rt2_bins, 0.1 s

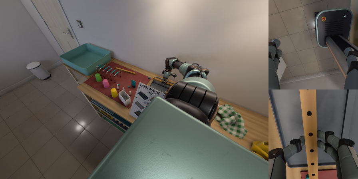R 270 -746 924, -6 3 -100, -15 99 4, 17, tips 0 -22 145, 12 13 147, -12 13 146. L 145 259 868, -5 -4 -100, -16 -99 4, 126, tips 0 75 145, 12 -74 147, -12 -74 147. Base. Head -50 51. Camera 99 -60 1602, 40 -48 -78, -77 -64 0

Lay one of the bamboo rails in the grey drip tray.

0 128 128 128 128 128 128 251 128 128 128 128 128 128 128 128 128 128 128 128 128 128 128 0 128 128 128 128 128 128 128 128 128 128 128 128 128 128
